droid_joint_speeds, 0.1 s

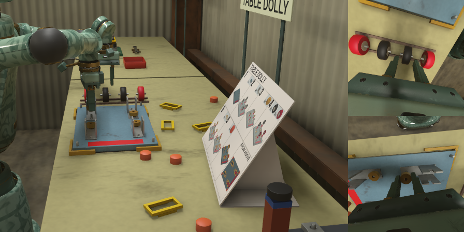R joints 124 45 -105 125 -110 97 -141, 439 -170 67, 0 0 -100, -14 99 0, 28. L joints 96 25 -70 105 137 -137 -141, 496 85 80, 0 0 -100, -100 0 0, 39. Torso joints 189. Base. Camera 458 -1515 495, 18 93 -33, 98 -19 2

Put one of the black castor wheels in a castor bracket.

[0.00, 0.00, 0.00, 0.00, 0.00, 0.00, 0.00, 1.00, -0.18, 0.01, 0.03, 0.00, -0.19, 0.02, -0.08, 0.65, 0.000, 0.000, 0.000, 0.00]
